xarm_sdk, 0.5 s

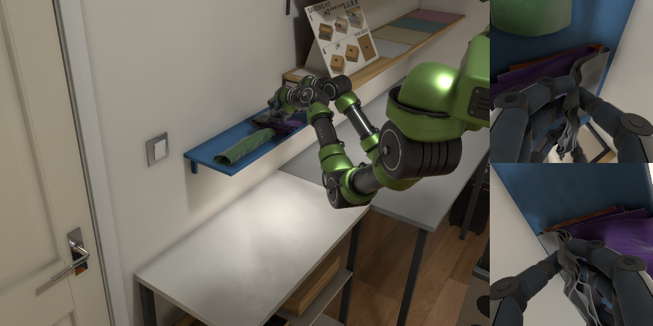R 737 -295 386, 63 2 -78, -74 30 -59, 0, tips 0 -11 146, 12 5 147, -12 6 147. L 733 -201 388, 58 -27 -77, 81 6 59, 0, tips 0 9 146, 12 -5 146, -12 -5 148. Camera -189 1071 1093, 55 -67 -50, -76 -64 1
right.set_servo_cartesian([737.2, -295.1, 386.4, -142.6, 12.0, -103.2])
right.set_gripper_position(0)
right.move_thumb(0.0, -11.0, 145.9)
right.move_index(11.5, 4.9, 147.1)
right.move_middle(-11.5, 5.9, 147.4)
left.set_servo_cartesian([733.1, -200.7, 388.3, 142.4, 14.9, 83.2])
left.set_gripper_position(0)
left.move_thumb(0.0, 8.9, 146.0)
left.move_index(11.5, -5.3, 146.3)
left.move_middle(-11.5, -5.1, 147.9)

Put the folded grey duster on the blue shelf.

right.set_servo_cartesian([724.0, -295.8, 372.4, -144.1, 12.3, -104.1])
right.move_thumb(0.0, 3.1, 139.7)
right.move_index(11.5, -4.7, 142.6)
right.move_middle(-11.5, -5.3, 142.1)
left.set_servo_cartesian([721.0, -200.3, 373.3, 144.0, 14.8, 83.4])
left.move_thumb(0.0, -4.7, 139.6)
left.move_index(11.5, 3.0, 142.4)
left.move_middle(-11.5, 7.3, 142.1)
